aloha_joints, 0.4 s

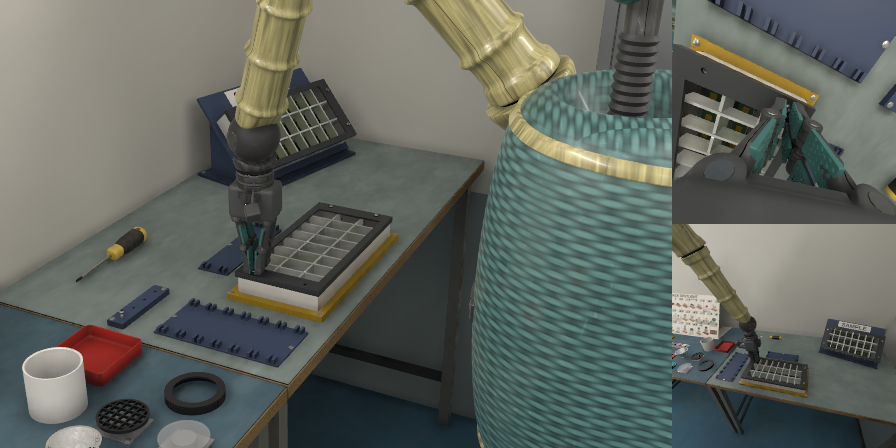R joints 142 -5 -18 125 36 -23 50, 587 -342 70, 0 -2 -100, 100 -8 0, 7. Torso joints 594. Base. Camera 185 1008 790, 17 -89 -42, -98 -20 2
[2.478, -0.079, -0.309, 2.176, 0.620, -0.400, 0.868, 0.07, 0.594, 0.000, 0.000, 0.000]

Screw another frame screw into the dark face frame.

[2.435, -0.205, -0.393, 2.186, 0.859, -0.507, 1.291, 0.00, 0.594, 0.000, 0.000, 0.000]
